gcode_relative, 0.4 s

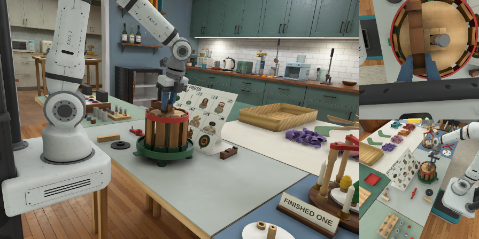R 408 -63 224, 0 26 -97, 100 3 0, 21. Base. Camera -151 -797 428, 63 73 -26, 77 -63 7

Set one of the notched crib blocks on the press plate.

G91 G1 X0.7 Y-0.2 Z-8.9 A0.0 B0.0 C0.0 S11.4
